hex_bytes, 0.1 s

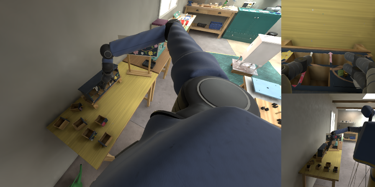R -310 653 590, -31 94 16, -48 -1 -88, 77, tips 0 -51 177, 15 49 178, -15 49 178. Base. Camera 865, 0 80 60, 100 0 0

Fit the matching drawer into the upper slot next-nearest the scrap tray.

87D8227DE8008008007788007D47FF8008228008008267FF800800800
